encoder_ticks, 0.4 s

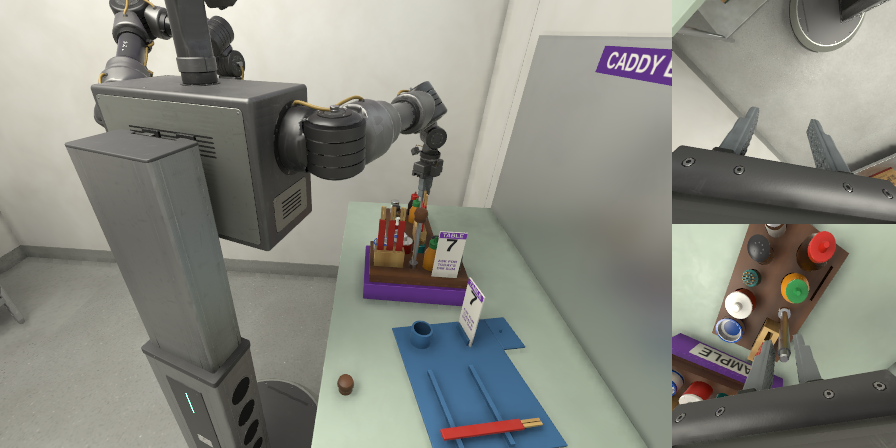R joints 93 15 -134 37 -64 35 -122, 685 -343 1001, -1 0 -100, 88 -48 -1, 24. L joints 131 37 -111 130 -72 28 -119, 409 238 1220, 0 0 -100, -86 51 0, 60. Torso joints 856. Base. Camera -428 -483 1507, 78 35 -51, 41 -91 0
3109,2215,528,2473,1323,2448,665,24,3540,2466,787,3528,1223,2364,698,60,856,0,0,2048

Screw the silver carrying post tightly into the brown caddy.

3108,2212,523,2467,1325,2453,665,0,3540,2466,787,3528,1223,2365,697,60,856,0,0,2048
